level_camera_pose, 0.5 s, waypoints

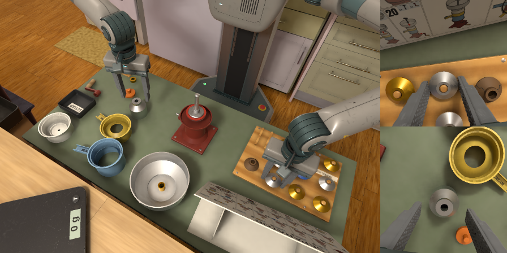R -183 624 577, 0 100 0, -99 0 17, 76. L 270 694 296, 0 100 0, -87 0 49, 50. Base. Camera 716, 1 82 58, 100 -2 0
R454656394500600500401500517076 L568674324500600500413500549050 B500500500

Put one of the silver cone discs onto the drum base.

L566661326500600500413500549044
